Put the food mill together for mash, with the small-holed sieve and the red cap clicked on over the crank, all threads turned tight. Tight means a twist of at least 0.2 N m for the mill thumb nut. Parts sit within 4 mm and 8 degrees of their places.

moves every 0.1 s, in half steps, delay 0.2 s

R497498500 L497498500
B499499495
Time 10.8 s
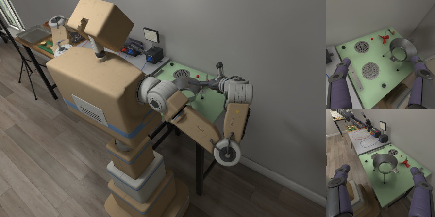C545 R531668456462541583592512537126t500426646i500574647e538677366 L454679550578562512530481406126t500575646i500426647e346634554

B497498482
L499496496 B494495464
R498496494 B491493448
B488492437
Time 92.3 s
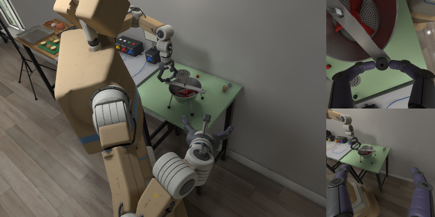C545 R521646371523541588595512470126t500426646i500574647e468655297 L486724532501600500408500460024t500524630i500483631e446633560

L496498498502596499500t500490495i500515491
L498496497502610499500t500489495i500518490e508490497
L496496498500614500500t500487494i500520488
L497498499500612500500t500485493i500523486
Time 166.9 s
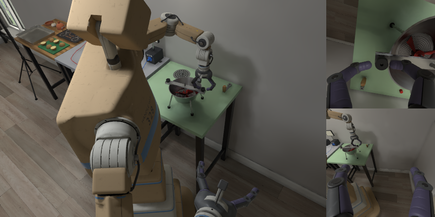C545 R527646323542541581585512449126t500426646i500574647e460655262 L535725504500600500407500536033t500525630i500475631e493633527

L497498499500502500500
hold
L498496501500504500500t500502500i500506500
Li500506500
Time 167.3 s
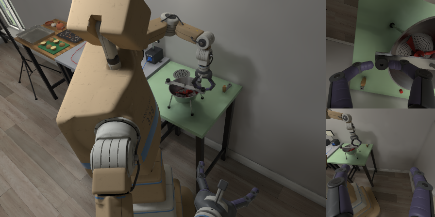C545 R527646323542541581585512449126t500426646i500574647e460655262 L535725504500600500407500537026t500522631i500480631e493633527

L498498501500506500500
L497498499500522500500t500496498i500505497
L496498500500542500500t500488494i500515490e503488501
L496498500500570500500t500482490i500524482
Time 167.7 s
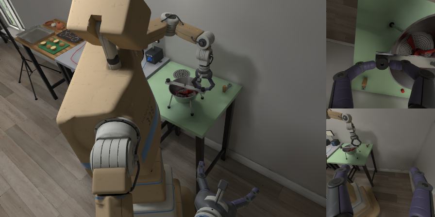C545 R527646323542541581585512449126t500426646i500574647e460655262 L535725504500600500408500539024t500524631i500484632e493633527

L496496500500594500500t500482490i500526481
L496496500499606498500t500481490i500528481
L496496500499608498500
L496498501500610500500i500528480
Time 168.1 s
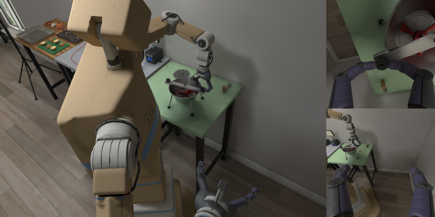C545 R527646323542541581585512449126t500426646i500574647e460655262 L535725503500600500443500582020t500521629i500484630e494632527

L496498501500610500500
L496498501500610500500e506488498
L496498501500610500500
L496498501500610500500
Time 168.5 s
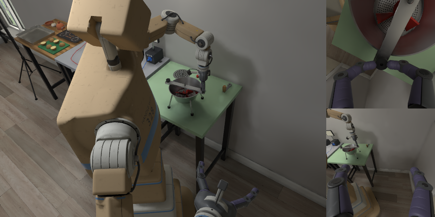C545 R527646323542541581585512449126t500426646i500574647e460655262 L535725503500600500518500598020t500520630i500484631e494630527

L496498501500610500500
L496498501500610500500
L499498503500612500500
L499498503498612501500e506486498
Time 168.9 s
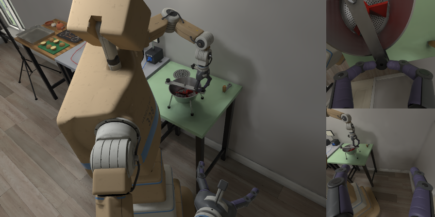C545 R527646323542541581585512449126t500426646i500574647e460655262 L534725504500600500582500558020t500520630i500484631e494628527

L499498503497610499500
L499498503499612498500
L499498503500610500500
L499498503500608500500
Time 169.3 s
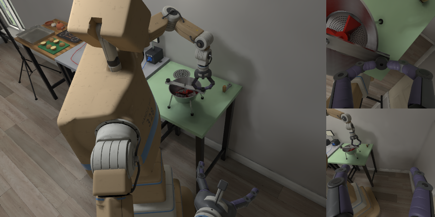C545 R527646323542541581585512449126t500426646i500574647e460656262 L534725504500600499598500481020t500520630i500484631e495626527

L498498501500610500500e510488494
L500498500499612498500
L500498500499610498500
L500498500500612500500
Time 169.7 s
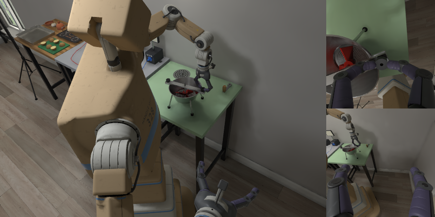C545 R527646323542541581585512449126t500426646i500574647e460656262 L534725504499600500557500418020t500520630i500484631e496624526

L500498500500608500500
L500498500500590500500
L498498501500564500500e509490494
L498498501500534500500
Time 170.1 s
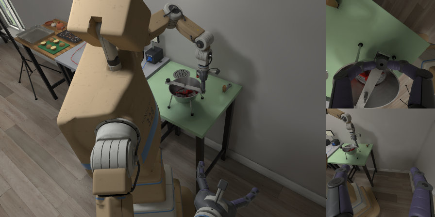C545 R527646323542541581585512449126t500426646i500574647e460656262 L535725504500600500483500401020t500520630i500484631e497622525

L498498501500512500500
hold
hold
Lt500490495i500516491
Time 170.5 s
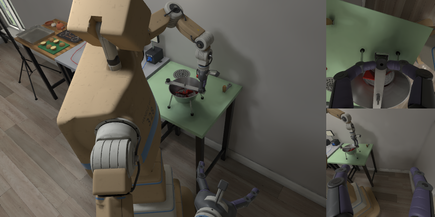C545 R527646323542541581585512449126t500426646i500574647e460655262 L535725504500600500462500407020t500520630i500484631e498621525

Lt500499500i500501500
L497498499500498500500t500502500i500498500
L497498499500494500500t500504500i500496500
L498498501500478500500t500508501i500491500
L496498501500460500500t500506500i500491499
L496498501500430500500t500501499i500494499
